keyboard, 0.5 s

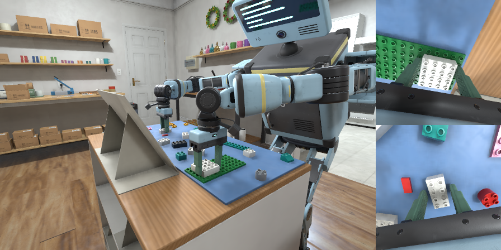R -135 275 1015, 0 100 1, -50 -1 86, 45. L 57 269 537, 0 100 0, -81 0 -59, 68. Base. Camera 304, -1 24 97, 100 2 0

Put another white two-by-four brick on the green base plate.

R> x45 L> r4
